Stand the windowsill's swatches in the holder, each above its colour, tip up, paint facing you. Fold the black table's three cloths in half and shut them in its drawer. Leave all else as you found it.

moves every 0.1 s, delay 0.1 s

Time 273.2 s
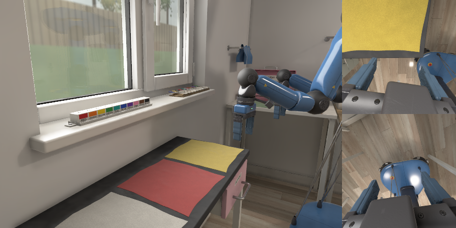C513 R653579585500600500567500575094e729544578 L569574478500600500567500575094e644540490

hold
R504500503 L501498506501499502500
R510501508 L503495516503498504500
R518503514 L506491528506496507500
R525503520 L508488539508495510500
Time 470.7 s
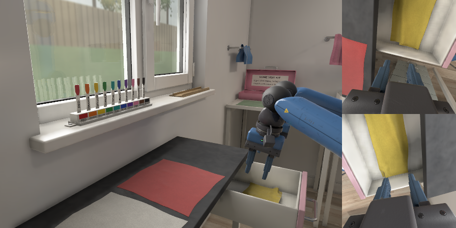C513 R579582454488599507415486550042e663542441 L556582415488599507585514450041e607542346

R453498492498501497500 L451498493499501498500
R454497492498501498503 L452498493499501498503
R454496492499501498500 L453497493498501498500
R453497492499501498503 L452497493498501498503
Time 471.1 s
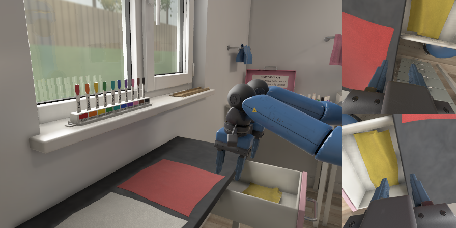C513 R558581450493600505415491552047e640540443 L534581411492600505585509448047e596541356

R453497493498501498500 L451497493498501498500
R453497493498501498503 L452498494498501498503
R454497492498501498500 L453497494498501498500
R456497492499501498500 L455497493
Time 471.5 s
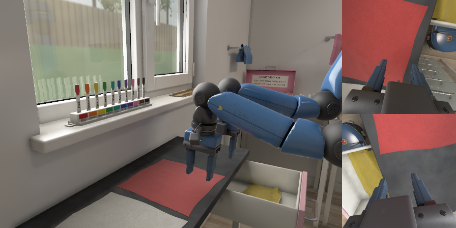C513 R537580447497600502415496553053e618532443 L512580408496600503584505447053e581537364

R462499493499501499500 L460499494499500499500
R468502494499500499500 L467502495499500498500
R476506496499500499500 L475505496499500499500
R481509497 L480509497
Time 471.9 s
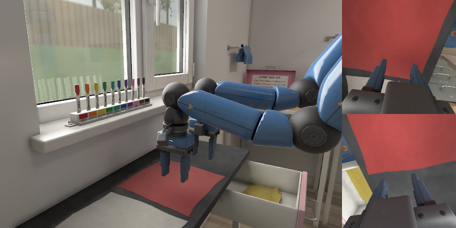C513 R522581444500600501416499554053e603522443 L497581406499600501584501446053e568531368

R484512497 L483512497
R485513497500500500500 L485513497500501500500
R485514497 L486514497
R485514498499500500500 L486514498499500500500
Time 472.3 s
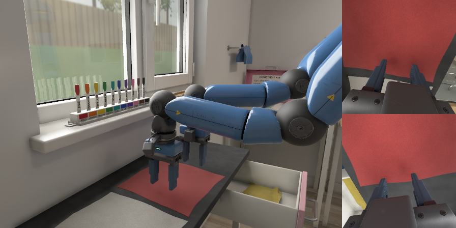C513 R515587443500600501416500554053e594515442 L490587405499600501584501446053e562528369

R488512498 L489512498
R492508499 L492508499500500500500
R497504499500500500500 L496504499
hold
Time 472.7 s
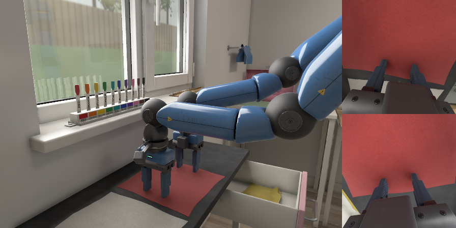C513 R511591442501600500416500554053e587507442 L486591404500600500584500446053e558526370

hold
hold
hold
L500501500
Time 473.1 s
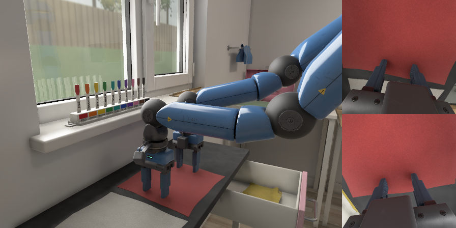C513 R511591442500600500416500554053e587507442 L486591404500600500584500446053e559526370

R500501500 L501502500
L501502500
L500502500
R500500500 L500502500
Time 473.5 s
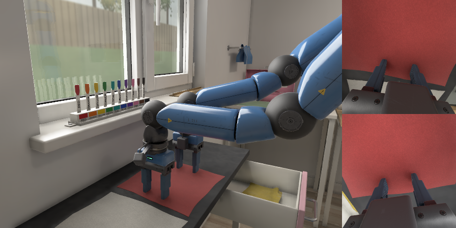C513 R511592442500600500416500554053e587506442 L486592404500600500584500446053e559526370

R500501500 L500502500
L501503500
L501504500
R500501500
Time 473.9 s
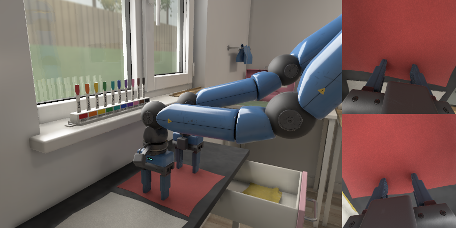C513 R511592442500600500416500554053e586506442 L486592404500600500584500446053e558525370

R500502500500500500495 L501503500500500500493
hold
R500501500
R500501500 L501502500500500500504
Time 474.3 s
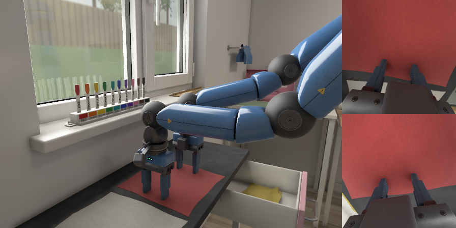C513 R511592442500600500416500554053e586506442 L486592404500600500584500446051e558525370

R500502500
L500502500
L500503500
R499502500
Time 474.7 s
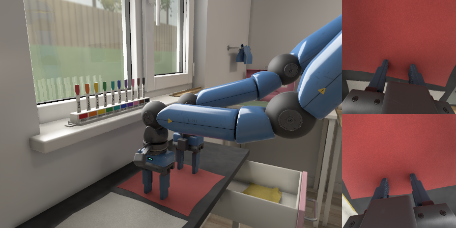C513 R512593442500600500416500554048e586505442 L486592404500600500584500446046e558525370

L500504500
hold
hold
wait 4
R500501500 L500505500
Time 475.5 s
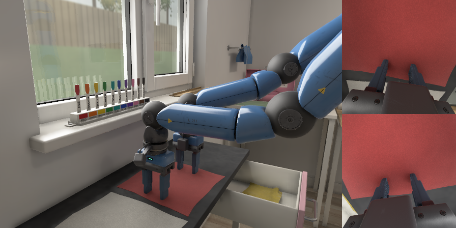C513 R512593442500600500416500554048e585505442 L486592404499600500584500446047e558525370

hold
R499502500
R499502500500500500490 L500504500500500500492
R499502500500500500490
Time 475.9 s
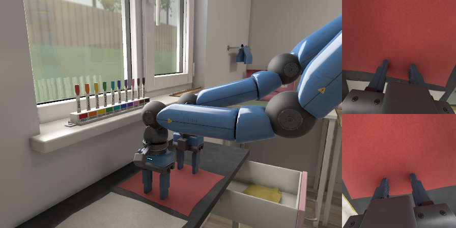C513 R512593442500600500416500554048e586505442 L486592404500600500584500446047e558525370

R499502500500500500490
hold
L500505500
hold
R500502500500500500494 L500504500500500500492
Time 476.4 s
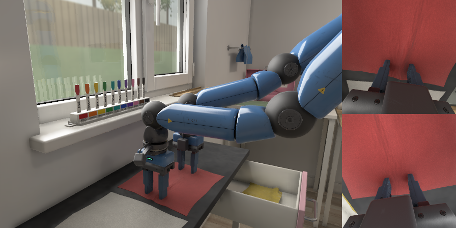C513 R511593442500600500416500554038e586505442 L486593404499600500584500446040e558525370

hold
hold
hold
R499503500500500500492 L500505500500500500493
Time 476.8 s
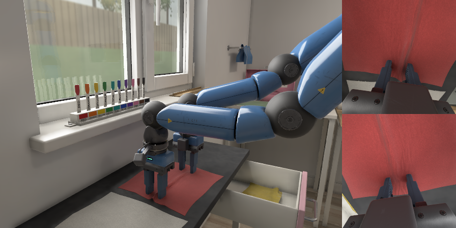C513 R512593442500600500416500554033e586505442 L486592404499600500584500446032e558525370

hold
R500502501 L500504500
hold
R499502501500500500493 L500504500500500499492
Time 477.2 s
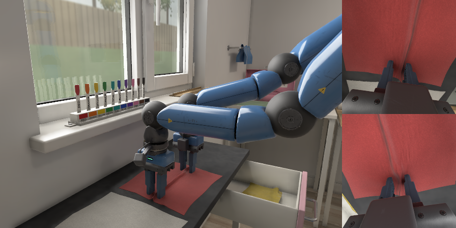C513 R512593442500600500416500554025e586505442 L486593404499600500584500446026e558525370

hold
R500502500500500500494 L500504499500500500494
hold
R500502500500500500494 L501504499500500500493
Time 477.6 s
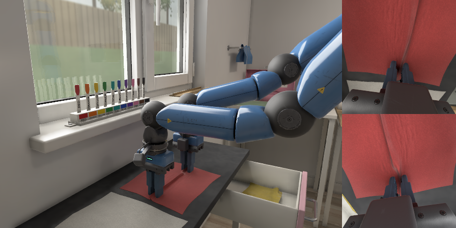C513 R511593442500600500416500554013e586505442 L486592404500600500584500446013e558525370

R500502501500500500494 L501504499500500500493
R500502501500500500495 L499504500
hold
R500502500500500499500
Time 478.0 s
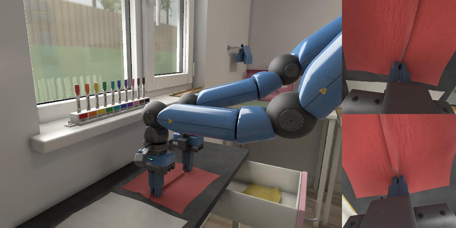C513 R511593442499600500416499554002e586506442 L487593404500600500584500446004e559526370

R500503500
L499503500
hold
R500502500 L499504501
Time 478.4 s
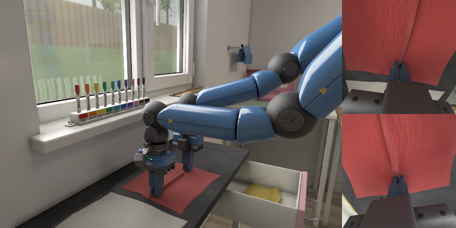C513 R511593442500600500416500554002e585505442 L487593404500600500584500446004e559526370

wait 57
L499501500500500500500
hold
L499501500500500500495
hold
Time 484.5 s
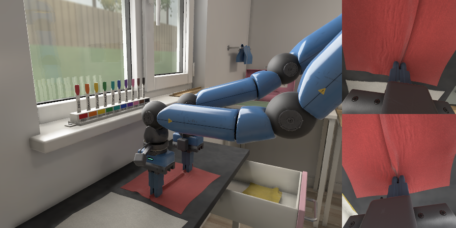C513 R511593442500600500416500554002e586505442 L487592404500600499584500446003e559526370

L500500500
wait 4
L499500500500500500511
hold
hold
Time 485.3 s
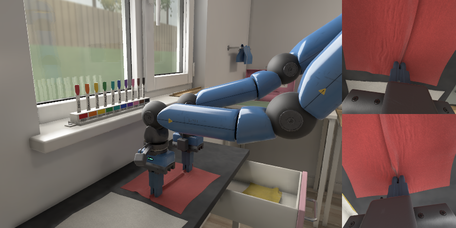C513 R511593442500600500416500554002e586505442 L487592404500600500584500446002e559526370

L500501500
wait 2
L500500500500500500493
L500500500500500500493
L500501500500500500493
hold
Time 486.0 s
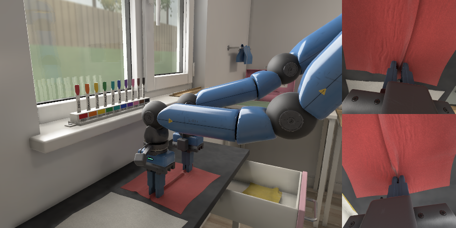C513 R511593442500600500416500554002e586505442 L487592404499600500584500446013e559526370

hold
L499500500500500499495
hold
L499501500500500500500
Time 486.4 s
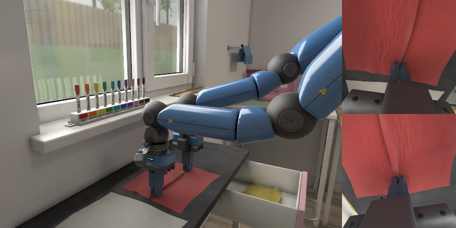C513 R511593442500600500416500554002e586505442 L487592404500600500584500446002e558525370

hold
L500500500
hold
hold
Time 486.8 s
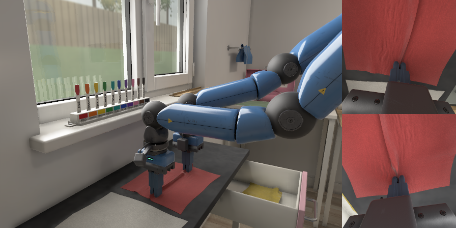C513 R511593442500600500416500554002e586505442 L487592404500600500584500446002e559526370

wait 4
R500498500 L499498500
R500494500 L499495500501500500500
R500490500 L499492500
R500489499500500501500 L500490500
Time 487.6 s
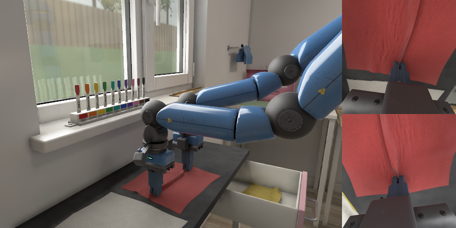C513 R511591442500600500416500554002e588507442 L486591404500600500584500446002e559526370

R500488499 L500488500
R501487500501500501500 L501487500501500501500
R500485501501500502500 L500485500501500502500
R500483500501500502500 L500483500501499502500
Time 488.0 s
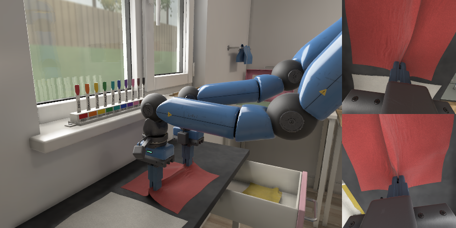C513 R511585442498600501416498554002e591512442 L486586404499600501584502446002e560527369

R500481500501500502500 L501481500501499502500
R500480500502499502500 L501480500502500502500
R500479500502499502500 L501479500502500502500
R500479500502500503500 L500479499501500503500
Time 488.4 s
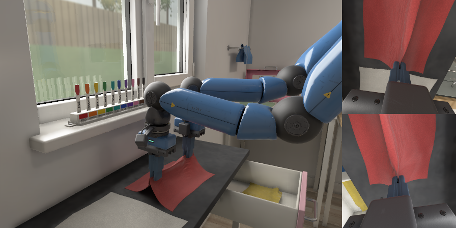C513 R511577442495600503416494553002e594515441 L486577404495600504584506446002e562528368

R500480500502500503500 L500480499501500503500
R500480500 L500480500502499502500
R500481500501499502500 L500481500502499502500
R500482500502499502500 L500482500501500502500
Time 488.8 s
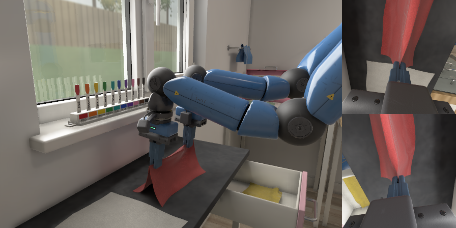C513 R511568442492600505416490553002e596517441 L486568404491599506584511448002e562528368

R500485500502500502500 L501484500501500502500
R500487500 L501486500
R500490500500500501500 L500490500501500501500
R500492501 L500493500
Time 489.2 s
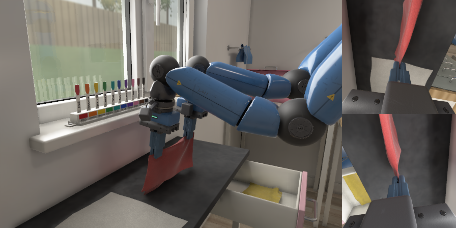C513 R511561442489599507416487552002e596517440 L487561404489599507584513448002e562528368

R500496501501500501500 L500497500
L500499500
hold
hold
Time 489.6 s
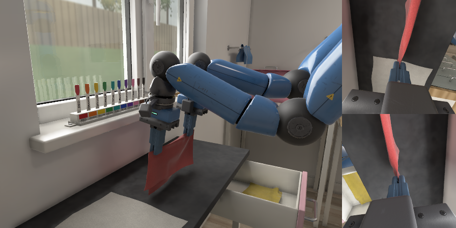C513 R511560442488599507416486552002e597517440 L487560404489599508584514448002e562528368

hold
hold
hold
hold
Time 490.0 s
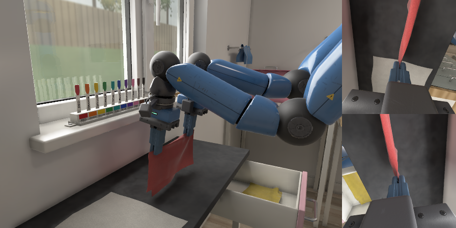C513 R511560442488599507416486552002e597517440 L487560404488599508584514448002e562528368

hold
hold
hold
hold
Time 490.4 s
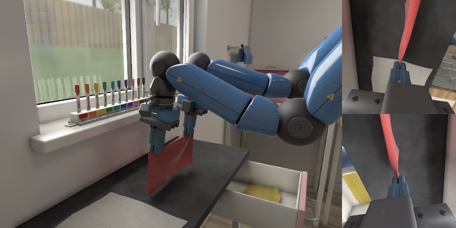C513 R511560442488599507416486552002e597517440 L487560404488599508584514448002e562528368

hold
hold
hold
hold
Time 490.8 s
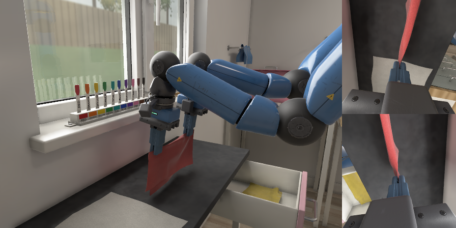C513 R511560442488599507416486552002e597517440 L487560404488599508584514448002e562528368

hold
hold
hold
hold
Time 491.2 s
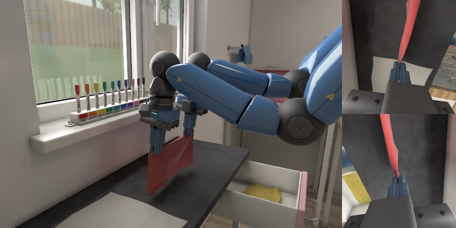C513 R511560442488599507416486552002e597517440 L487560404488599508584514448002e562528368

hold
hold
hold
hold
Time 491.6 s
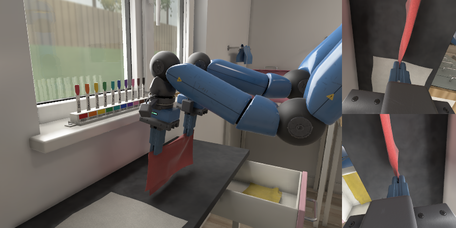C513 R511560442488599507416486552002e597517440 L487560404488599508584514448002e562528368

hold
hold
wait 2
R504499501 L505499501500499501500
R509499503500499501500 L510499503
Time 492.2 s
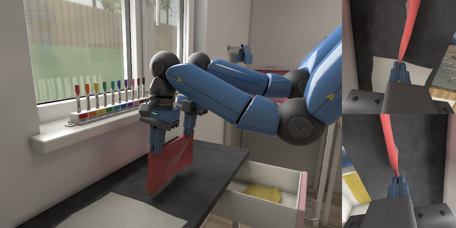C513 R511560442488599507416486552002e597518440 L487560404488599508584514448002e563529368

R512500505 L514499504501499501500
R515500505501499501500 L516498504501499501500
R517499506501498501500 L519499505500498501500
R518499507501498501500 L521499506501498502500
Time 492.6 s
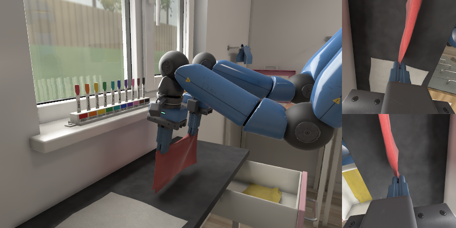C513 R517560444486599508415484551002e603523441 L493560405486599508585516450002e568532367

R520499508501498501500 L524500507501498502500
R523500508501498502500 L526499507501498502500
R526500509501498502500 L528499508501498502500
R527499511501497502500 L531499509501497502500
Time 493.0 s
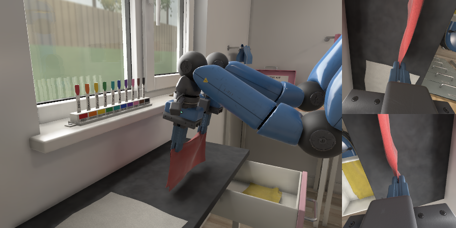C513 R526560448483598509414481548002e613529442 L504560409483598509586519453002e578536365

R528499511501497502500 L533499509501497502500
R529499511502497502500 L533499509502498502500
R529499511502497502500 L533499509502497502500
R529499511501497502500 L533499509501497502500
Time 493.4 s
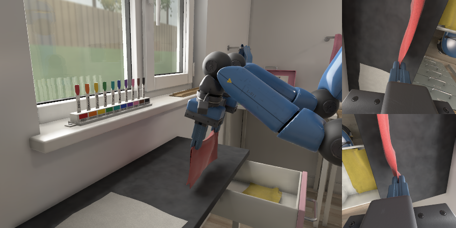C513 R539559453479597510413477543002e625535444 L518559413479597510587524457002e588539362

R528500511501498502500 L533499509501498502500
R527500510502498502500 L531499509501497502500
R524500509502497502500 L529499508501497502500
R522500508501496502500 L527500507501497502500
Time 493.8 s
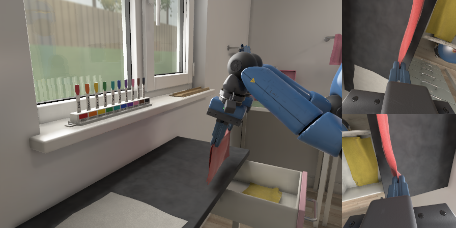C513 R551559458476596511412473539002e637539444 L532559417475596511588527461002e596541359

R520500507500496502500 L525501506501496502500
R519501507501496502500 L525500505501496502500
R519501508501496502500 L525500505501496501500
R519500507501496501500 L526501506501496501500
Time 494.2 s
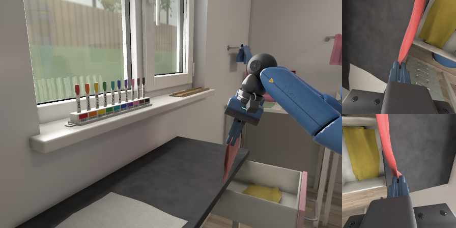C513 R560559461472595510411470533002e647541444 L544559419471595510589531466002e601541355

R519500507501496501500 L525501506500496502500
R519501507501496502500 L525501505500496502500
R518501507500496502500 L524501505501496501500
R517500506500496501500 L523500505501496501500
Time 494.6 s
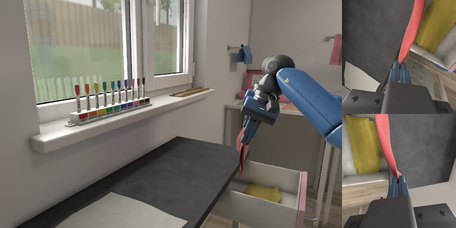C513 R568560464469595509410467528002e656542442 L555559422468594509590533472002e604542352

R515501506501496501500 L520500504501497501500
R513501505501497501500 L517501504501497501500
R511500504501498501500 L515501503500497501500
R509500503500498501500 L512500502500498501500
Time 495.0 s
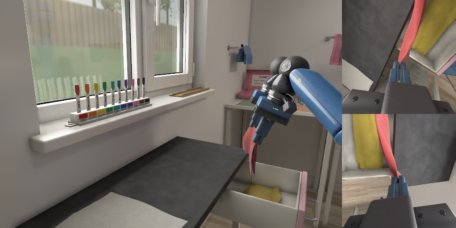C513 R575560467467594508409466523002e663542441 L564560424466594508591535477002e604542351

R507500503500498501500 L510500502
R506500502 L507500502500499500500
R503500501 L504500501500499500500
hold
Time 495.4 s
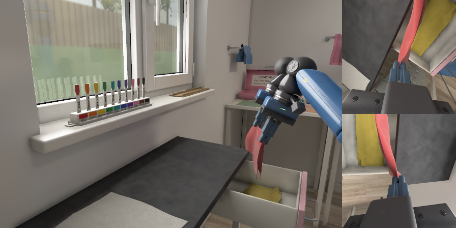C513 R578560468466594508409465521002e665541440 L568560425465593508591536479002e605542351

hold
hold
hold
hold
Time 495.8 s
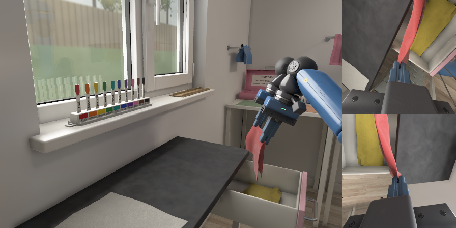C513 R578560468466594508409465521002e665541440 L568560425465593508591536479002e605542351

hold
hold
hold
hold
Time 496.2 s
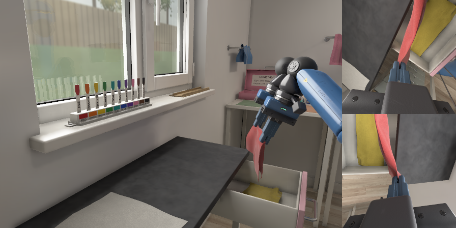C513 R578560468466594508409465521002e665541440 L568560425465593508591536479002e605542351

hold
hold
L499499501
R497500502 L496499503
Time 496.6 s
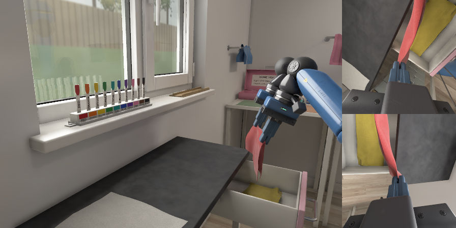C513 R578560468466594508409465521002e665541440 L568560425465593508591536479002e605542351

R494500504 L493500504500501499500
R492499506500501499500 L490500506
R491500507499502498500 L488500508499502499500
R489500508499502498500 L486500509499502498500
